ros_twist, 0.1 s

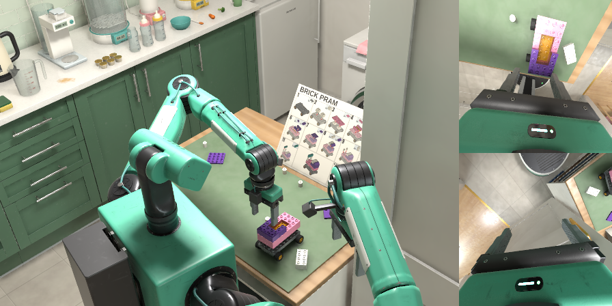R 364 -294 352, 0 0 -100, 30 96 0, 110. L 412 106 152, 0 0 -100, 21 -98 0, 66. Base. Camera -309 -966 1314, 41 70 -58, 83 -55 -8

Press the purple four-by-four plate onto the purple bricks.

right_twist: {linear: {x: 0.000, y: 0.000, z: 0.000}, angular: {x: 0.00, y: 0.00, z: 0.00}}
right_gripper: {position: 0.110}
left_twist: {linear: {x: 0.065, y: 0.228, z: 0.011}, angular: {x: 0.00, y: -0.02, z: 0.33}}
left_gripper: {position: 0.062}
cmd_vel: {linear: {x: 0.000, y: 0.000}, angular: {z: 0.00}}
